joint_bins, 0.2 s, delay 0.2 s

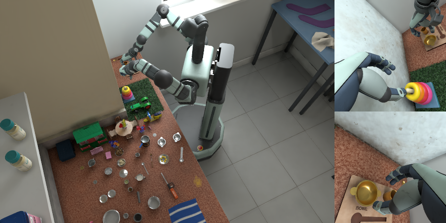R joints 124 20 46 104 42 11 -18, 553 -101 63, -2 -1 -100, 99 15 -2, 48, tips 13 9 104, 20 69 105, 5 70 105, -8 34 55. L joints 162 23 32 121 24 -13 -22, 469 108 220, 0 0 -100, -90 43 0, 41, tips 12 -13 105, 20 -67 106, 5 -66 106, -8 -34 56. Torso joints 606. Base. Camera -15 1054 1557, 12 -48 -87, -98 -22 -1

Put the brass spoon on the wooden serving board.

131 125 128 119 141 120 145 73 128 129 128 128 128 128 128 128 128 128 128 128 128 128 128 128 128 128 128 131 128 128 128 128 128 128 128 128 128 128 128 128 128 128 128 128
